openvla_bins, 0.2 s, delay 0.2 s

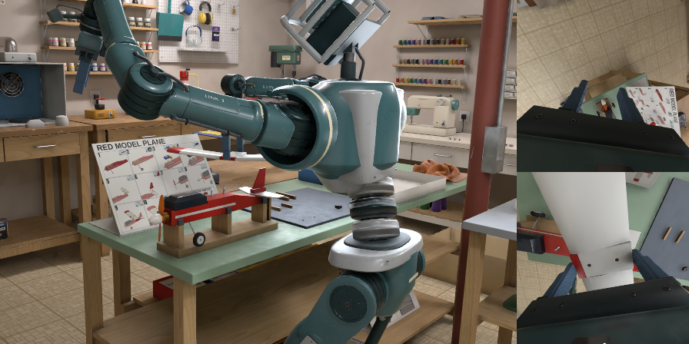R -76 -58 1671, -1 98 20, 33 -19 92, 99. L -397 -196 1216, -34 89 32, -17 -39 91, 55. Base. Camera 517, 2 -98 -19

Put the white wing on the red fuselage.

115 157 107 128 161 134 206 128 128 128 128 128 128 126 128 128 128
